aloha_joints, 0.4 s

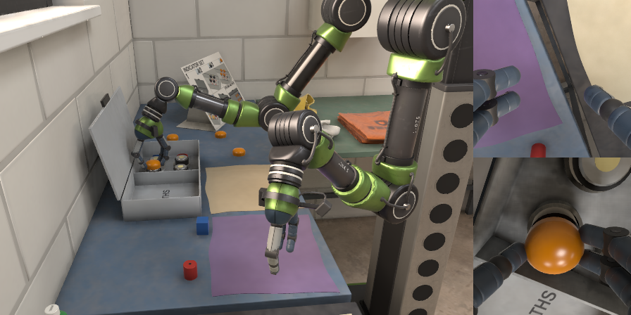R joints -1 28 84 22 -77 148, 682 -173 63, 0 0 -100, -82 -57 0, 39, tips 0 -28 145, 12 29 146, -12 28 146. L joints 23 -4 138 -26 -100 -151, 376 398 119, 0 0 -100, 43 90 0, 52, tips 0 35 146, 12 -34 146, -12 -34 146. Torso joints 568. Base. Camera 502 1003 594, -7 -91 -41, -100 8 -1
[0.404, -0.068, 2.404, -0.445, -1.748, -2.635, 0.41, 0.000, 0.035, 0.146, 0.012, -0.034, 0.146, -0.012, -0.034, 0.146, -0.013, 0.489, 1.459, 0.377, -1.352, 2.584, 0.31, 0.000, -0.028, 0.145, 0.012, 0.029, 0.146, -0.012, 0.028, 0.146, 0.568, 0.000, 0.000, 0.000]

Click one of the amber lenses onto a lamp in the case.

[0.404, -0.068, 2.404, -0.445, -1.748, -2.635, 0.42, 0.000, 0.035, 0.146, 0.012, -0.034, 0.146, -0.012, -0.034, 0.146, -0.011, 0.485, 1.451, 0.379, -1.341, 2.577, 0.20, 0.000, -0.008, 0.138, 0.012, 0.010, 0.141, -0.012, 0.010, 0.141, 0.568, 0.000, 0.000, 0.000]
